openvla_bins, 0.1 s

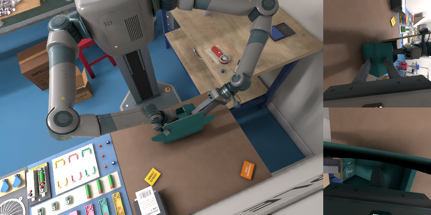R 83 100 1054, 49 28 82, -81 50 31, 0. L 187 30 1008, -64 56 52, -69 -13 -71, 51. Base. Camera 999, -12 -46 -88

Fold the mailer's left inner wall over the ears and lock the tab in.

128 128 128 128 128 128 0 126 128 129 133 146 117 103 128 128 128
